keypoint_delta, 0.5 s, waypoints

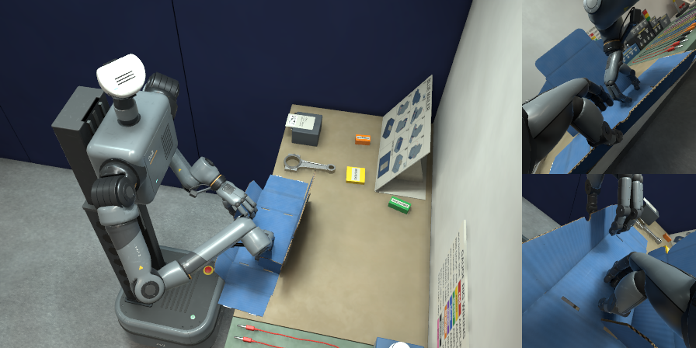R -41 1585 963, -2 100 -9, 23 9 97, 32, tips 17 23 123, 26 71 124, 6 72 125, -15 71 121. L -103 1537 1082, 35 90 -25, -73 43 53, 50, tips 17 -11 123, 26 -78 124, 6 -79 124, -15 -79 121. Base. Camera 2406, -2 77 64, 100 2 0

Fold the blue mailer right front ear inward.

R498510498498499494501501503t500500500i501507501m500500501r500501500 L583489466453497530444543563t499489500i500500500m500500500r500500500 B500500500
